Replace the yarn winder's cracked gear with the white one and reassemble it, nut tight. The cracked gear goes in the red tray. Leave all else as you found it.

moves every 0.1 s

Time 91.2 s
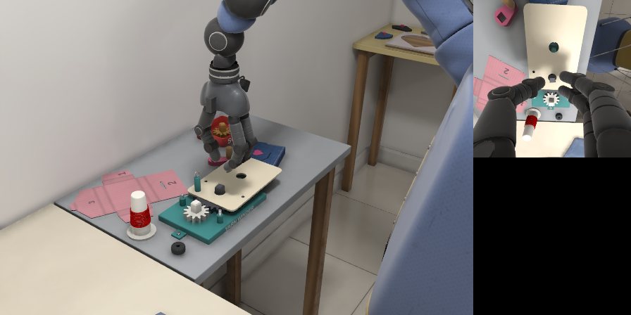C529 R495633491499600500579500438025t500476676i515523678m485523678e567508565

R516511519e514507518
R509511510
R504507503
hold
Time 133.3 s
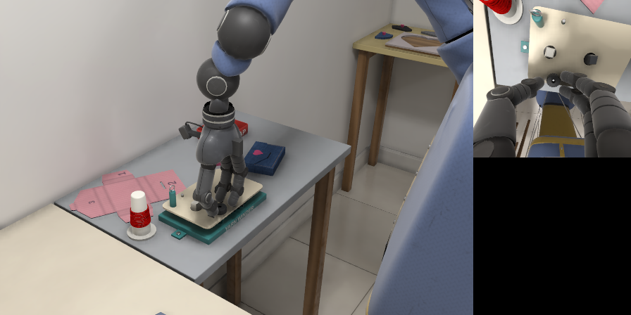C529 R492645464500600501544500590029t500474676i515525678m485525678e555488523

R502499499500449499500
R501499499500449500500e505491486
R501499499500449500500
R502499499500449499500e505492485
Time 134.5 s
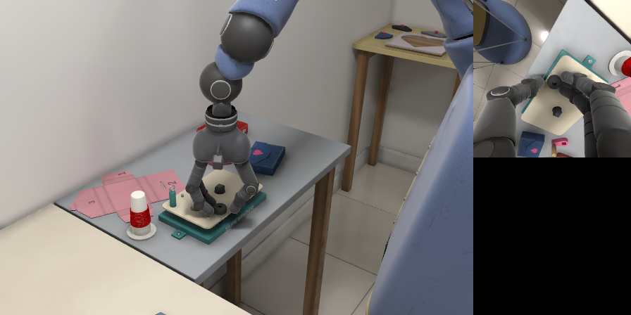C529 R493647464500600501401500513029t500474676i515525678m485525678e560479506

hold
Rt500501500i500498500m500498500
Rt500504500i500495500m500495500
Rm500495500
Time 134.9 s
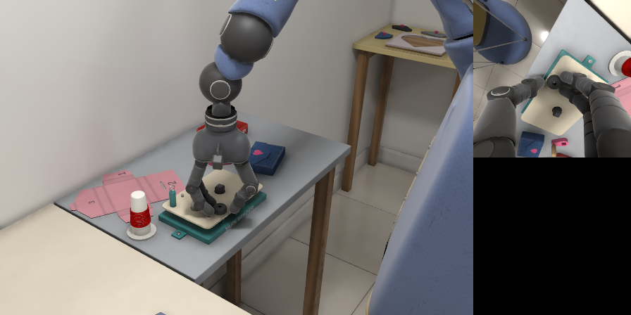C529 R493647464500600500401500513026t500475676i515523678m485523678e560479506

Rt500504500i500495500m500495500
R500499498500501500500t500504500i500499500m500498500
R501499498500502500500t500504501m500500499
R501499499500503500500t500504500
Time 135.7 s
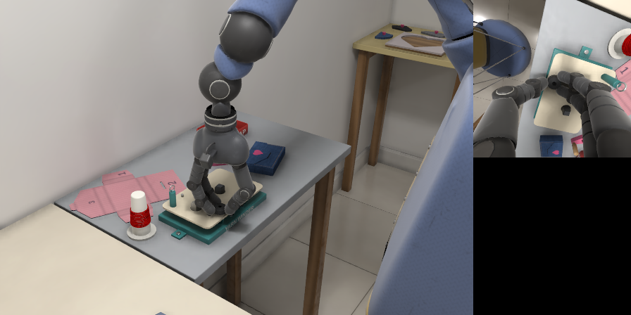C529 R493647464500600500412500547015t500481676i515518678m485518678e559481509

R500499498501548501500t500511495i500491496m500491496
R500499498501550501500t500512495i500490496m500490497e494509516
R500499498500551500500
R499499498500552500500e494510516
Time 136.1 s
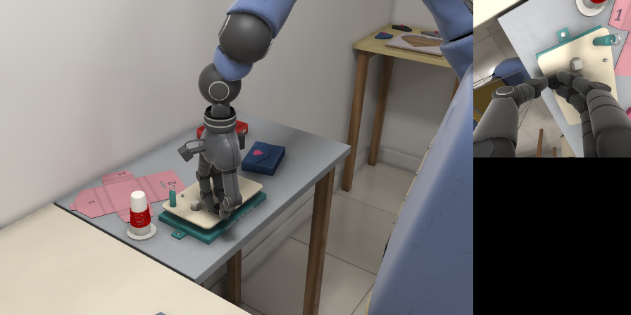C529 R492647464500600500464500593014t500482676i515518678m485518678e556485516

R499499499500552500500
R500499499501551500500e494510514
R500499499500552501500
R500499499500552501500e494510515
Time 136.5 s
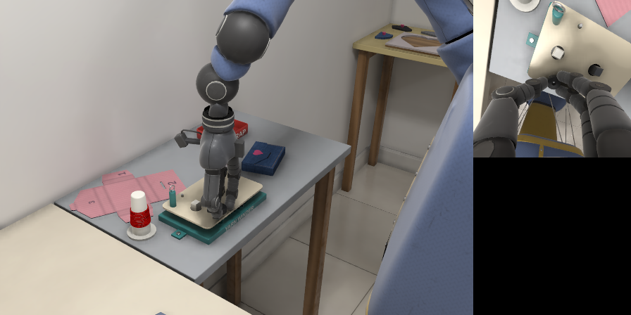C529 R492647464500600500539500592014t500482676i515518678m485518678e554489523

R500499500500551500500
R500499500501551500500e493511513
R500499500501552500500
R501499500500552500500e495511514
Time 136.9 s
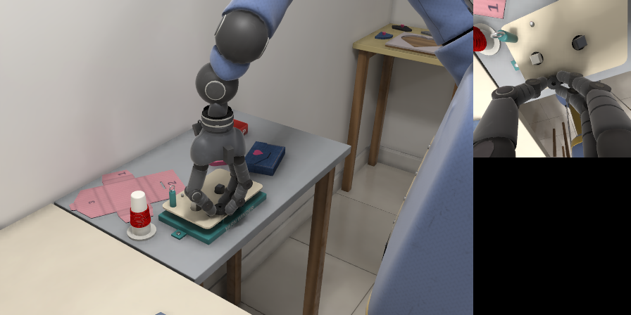C529 R491647464500600500591500541014t500481676i515518678m485517678e552493529

R501499500500551500500
R501499500501551500500
R501499500501550500500e495511513
R501499500500550501500
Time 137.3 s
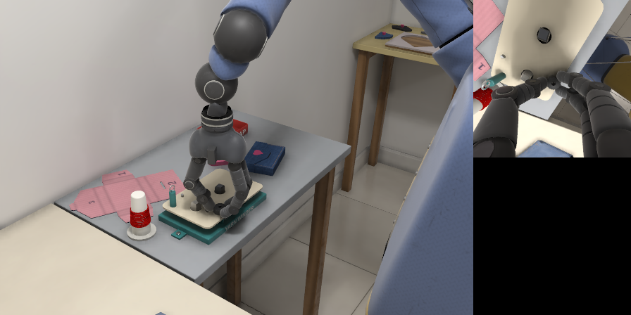C529 R491647465500600500595500468014t500481676i515517677m485517678e550498535

R502499500500550501500e497511512
R502499500500549500500
R502498499501549500500e495511509
R502499499501549500500
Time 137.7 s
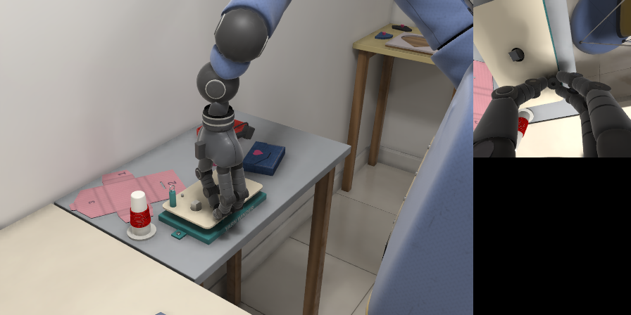C529 R492647465500600500550500413014t500481676i515517677m485517678e549502540

R502499499500549500500e495511510
R502498499500549500500
R502499498500549500500e496511510
R502499498500549500500
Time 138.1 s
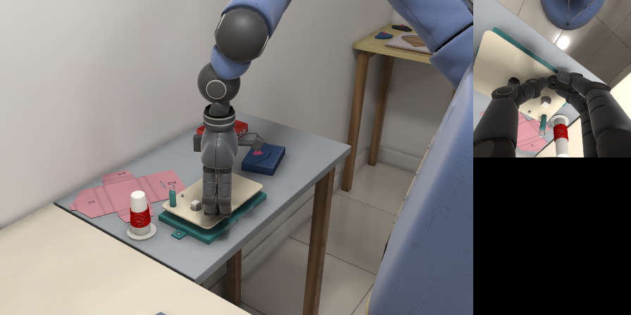C529 R492647465500600500481500402014t500481676i515517677m485517678e547507544

R502498498500549500500e496511509
R502499498500549500500
R502498497500549500500e495511508
R501498497500547500500
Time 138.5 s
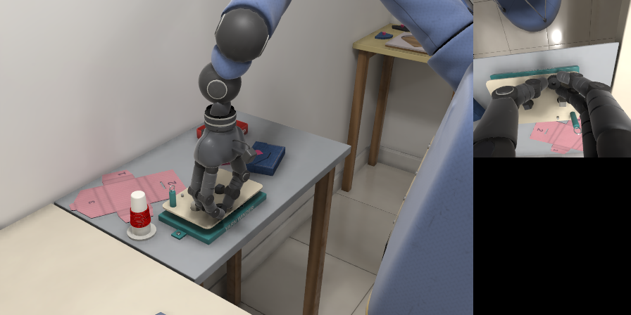C529 R493647465500600500421500439014t500481676i515518678m485518678e546511547

R501499497501543500500e496509505
R501498498501532500500
R501498498500516500500
hold
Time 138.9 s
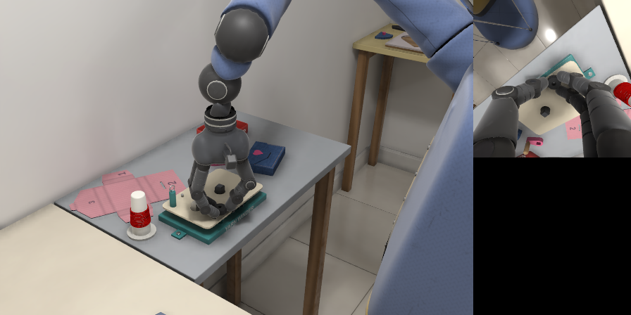C529 R493647465500600500402500481014t500482676i515518678m485518678e544514549

hold
R500497498500498500500t500510496i500492497m500493497
R500496498500494500500t500504499i500497499m500497499
R500495499500482500500t500499500i500501500m500501500
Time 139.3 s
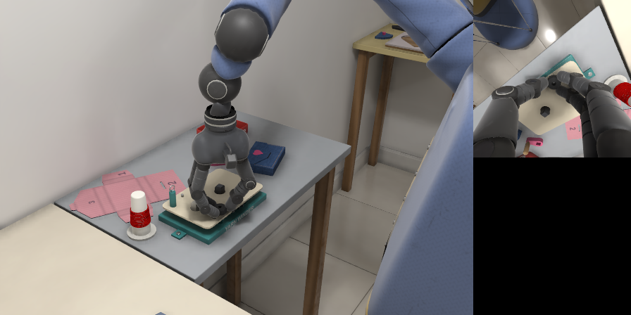C529 R493647465500600500402500478015t500481676i515518678m485518678e545514549

R500493499500469500500t500498500i500502500m500502500e505490496
R500493499500459500500t500497500i500503500m500503500e507486493
R500495499500453500500t500496500i500504500m500504500e506488493
R499498500500451500500t500496500i500504500m500505500e505491494
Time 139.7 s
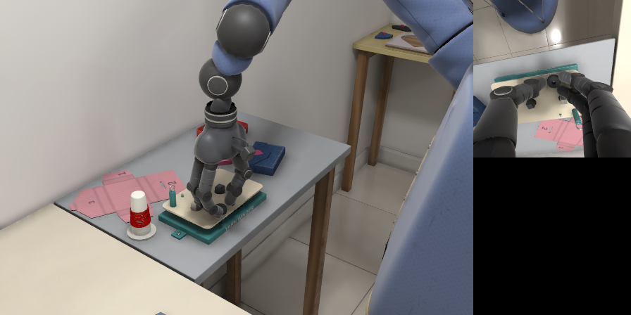C529 R493645465500600500428500430021t500478676i515522678m485522678e547509546

R499499500500451500500t500496500i500503500
R499500500500451499500e503492493
R499499499500451499500
R499498499500452500500e504490491
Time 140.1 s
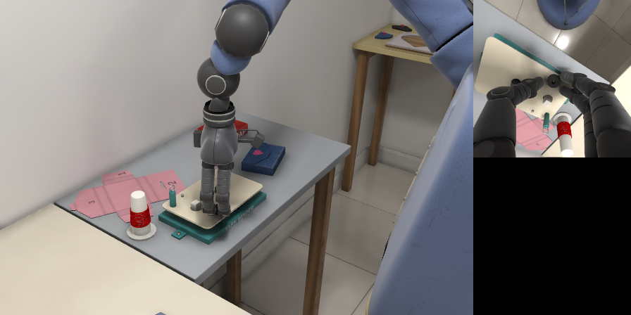C529 R492645465501600500492500400028t500474676i515524678m485525678e549505543

R499499498500451500500
R499499498500451500500e503490490
R499499498500451500500
R499499498500450500500e504490489
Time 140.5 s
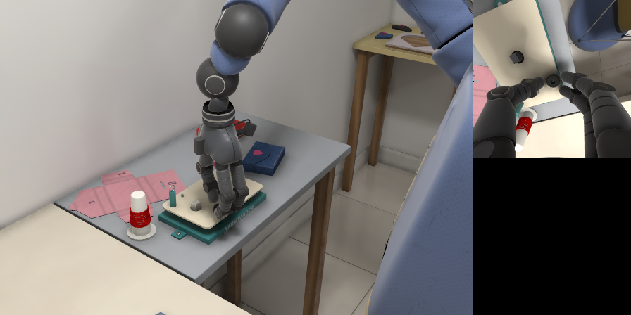C529 R492645465500600500559500419029t500474676i515525678m485525678e550500539

R500499498500449500500
R500499498500449500500e504490488
R500499498500449500500
R500499498500449500500e504490487
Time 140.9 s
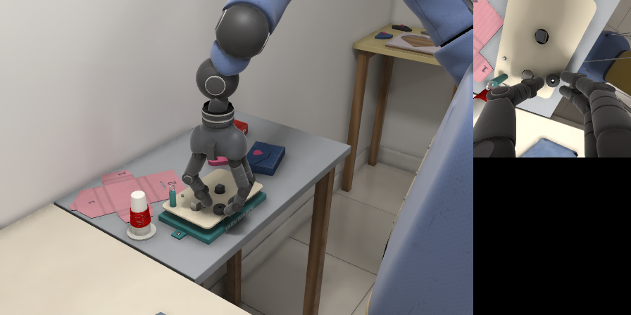C529 R491645464500600500598500481029t500474676i515525678m485525678e552496533

R500499498500449500500
R500499497500449500500e504490486
R501499497500449499500
R501499498500449499500e504491486
